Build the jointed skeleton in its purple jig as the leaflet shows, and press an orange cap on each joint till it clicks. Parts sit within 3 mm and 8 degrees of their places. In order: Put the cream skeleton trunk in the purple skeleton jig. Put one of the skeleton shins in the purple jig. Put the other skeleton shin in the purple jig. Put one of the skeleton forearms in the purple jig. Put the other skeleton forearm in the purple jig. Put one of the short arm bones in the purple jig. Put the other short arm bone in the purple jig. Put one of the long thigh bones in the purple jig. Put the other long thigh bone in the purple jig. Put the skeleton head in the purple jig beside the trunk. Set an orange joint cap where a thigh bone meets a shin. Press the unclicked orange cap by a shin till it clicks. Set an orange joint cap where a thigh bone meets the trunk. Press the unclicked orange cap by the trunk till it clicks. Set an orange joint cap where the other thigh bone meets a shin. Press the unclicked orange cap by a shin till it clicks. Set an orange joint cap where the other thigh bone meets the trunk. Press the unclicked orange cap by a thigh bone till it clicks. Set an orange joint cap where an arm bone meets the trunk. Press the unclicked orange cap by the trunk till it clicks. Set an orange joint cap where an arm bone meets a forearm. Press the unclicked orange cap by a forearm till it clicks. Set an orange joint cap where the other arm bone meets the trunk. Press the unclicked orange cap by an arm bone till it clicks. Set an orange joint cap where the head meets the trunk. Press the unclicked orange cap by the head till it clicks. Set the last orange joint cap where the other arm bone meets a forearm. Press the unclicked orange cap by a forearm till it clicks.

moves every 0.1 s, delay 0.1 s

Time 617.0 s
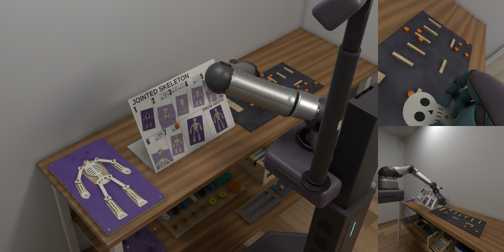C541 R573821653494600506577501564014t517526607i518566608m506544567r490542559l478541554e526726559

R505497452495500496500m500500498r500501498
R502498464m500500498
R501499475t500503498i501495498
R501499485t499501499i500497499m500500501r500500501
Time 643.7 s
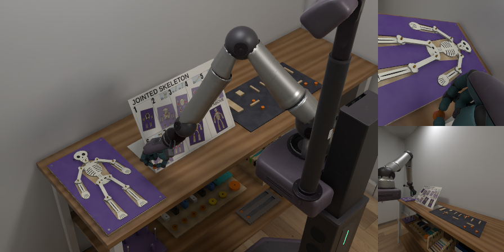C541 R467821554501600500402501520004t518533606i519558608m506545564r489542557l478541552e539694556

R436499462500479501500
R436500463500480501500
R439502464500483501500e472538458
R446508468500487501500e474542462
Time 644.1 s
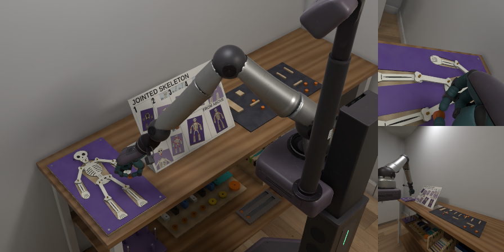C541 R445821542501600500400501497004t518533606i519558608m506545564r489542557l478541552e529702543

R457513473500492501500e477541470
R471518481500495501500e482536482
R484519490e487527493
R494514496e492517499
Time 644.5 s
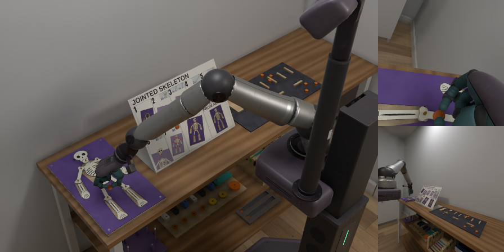C541 R430825532501600500401501485004t518533606i519558608m506545564r489542557l478541552e522714532

R499508499e496509501
Re498504501
hold
R501499500
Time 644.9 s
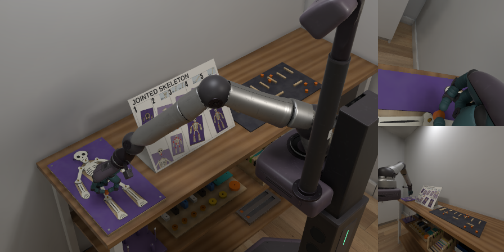C541 R428829531500600500401500484004t518533606i519558608m506545564r489542557l478541552e520718532

hold
R501499500500500499500
R501500500
R501502500501500497500
R501503500501500495500
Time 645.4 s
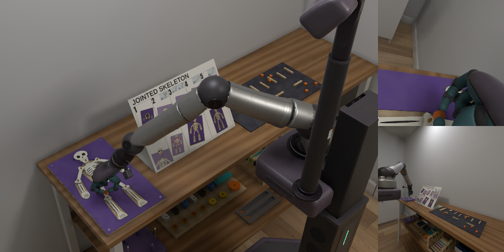C541 R428829531501600500401501484004t518533606i519558608m506545564r489542557l478541552e520719532

R501504500501500493500
R501504500501500492500
R501506500500501493500
R501508500
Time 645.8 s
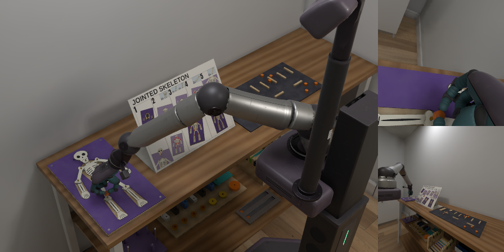C541 R428831532507600501402507484004t518533606i519558608m506545564r489542557l478541552e519722527

R502509500500500498500
R501507500
R501505500
hold
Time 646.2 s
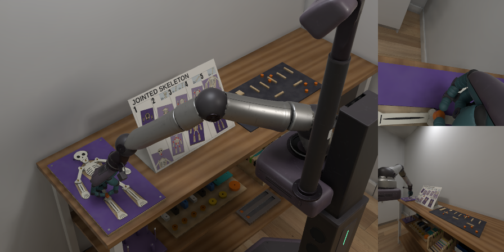C541 R428834531511599501402511484004t518533606i519558608m506545564r489542557l478541552e518725526

hold
hold
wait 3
R503498500
hold
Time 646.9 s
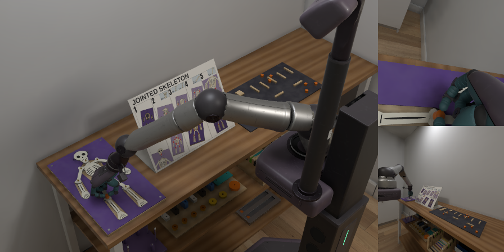C541 R428835531511599501402511484004t518533606i519558608m506545564r489542557l478541552e518726526

hold
hold
hold
hold
Rt500502499i500498500
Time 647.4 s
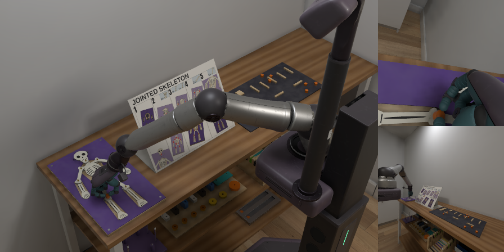C541 R428834531511599501402511484004t518533606i519558608m506545564r489542557l478541552e518726526

Rt500499500i500499500
R501498501t500497500i500502500
Rt500495501i500505499
Rt500497500i499506500m500500501r500500501l500500501
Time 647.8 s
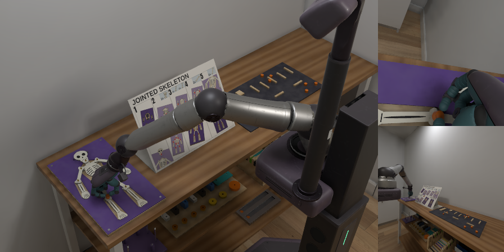C541 R428834532511599501402511484006t518531606i519559608m506545564r489542557l478541552e518726526

R501499500m500499504r500500502
Rm500499507r501497504l500500503
Rm500499507r500499505l501498505
Rm500500505l500499503
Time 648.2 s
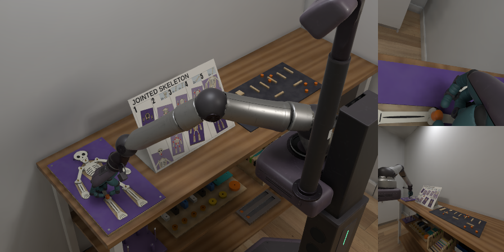C541 R428834532511599501402511484010t518529607i518564608m506543569r490540560l478541554e518726526

Rm500500503r500500502
R502498500m500500502r500500502l500500502
Rr500500502
R502497500m500500501r500500502
R501496500r500500502l501500501
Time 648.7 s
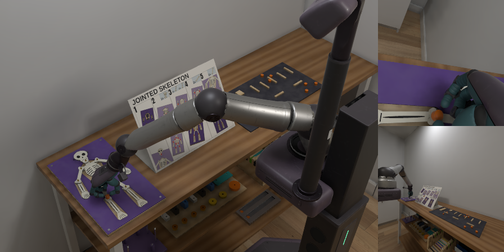C541 R428834532511599501402511484010t518529607i518564608m506543573r490540564l478540558e518726526

R501495500500500502500
R502495500500500504500
R502495500499500507500l500499501
R502495501499500508500
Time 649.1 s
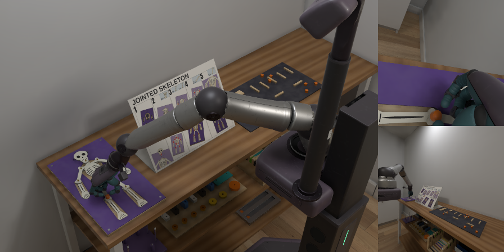C541 R428833532510600501402510484010t518529607i518564608m506543574r490540566l479540559e518724527

R502496501499500508500
R502497501500500506500
R501497500
hold
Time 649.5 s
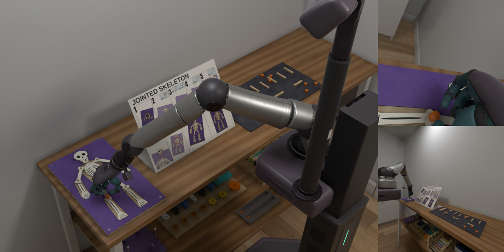C541 R428832532502600500401502484010t518529607i518564608m506543574r490540566l478539560e519721532

hold
hold
Rt500505500i501495500
R502500499499500501500
Ri501495500
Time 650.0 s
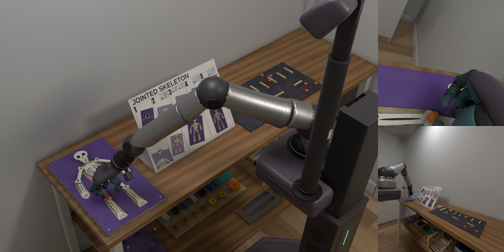C541 R428832532500600500401500484009t518530607i518563608m506543574r490540566l478539560e519720533

R501501500t500502500i500495500
Rt500502500i500495500
R501501500i500495500
Rt500503500i501495500
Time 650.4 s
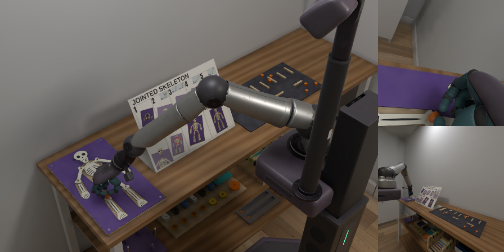C541 R428832532500600500401500484000t518534607i519556608m506543574r490540566l478539560e519720534

R502501500t500503500
Rt499503499i500497499
R502502500t500504499
R502503500t500504500
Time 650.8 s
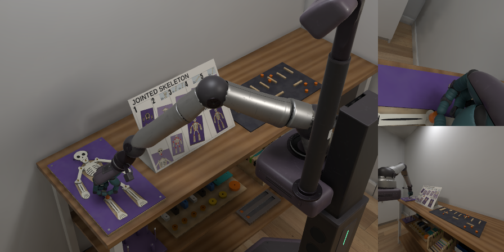C541 R428833532500600500401500484000t518538607i519552608m506543574r490540566l478539560e519721535

R502506500t500504500
R502509500t500500499
R502512500t501505497i501494497m500500499r500500499l501500499
R503516500t502512492i503487492m500500497r500500497l501500497
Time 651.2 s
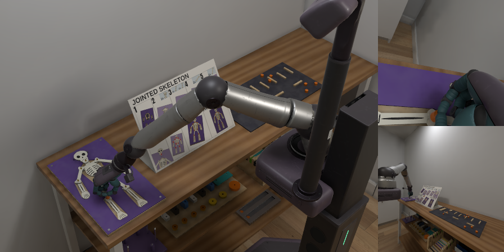C541 R428834532499600500401499484000t517540606i519552607m506543574r490540566l478539560e518721535

R504519500t503519488i504482488
R504519499t503520488i504482488m500500497r500500497l501500497
R505519499m500500497r500500497l501500498
R505517499m500500497l501500498
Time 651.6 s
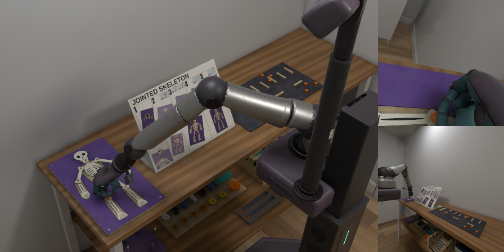C541 R427835532498600499401498484000t518540604i520551606m507543571r490540563l479539557e518723536

R504513500m500500497r500500497l500500498
R504507500m500500497l500500498
R504501500m500500497r500501497l500500498
R503496500m500500497l500501498
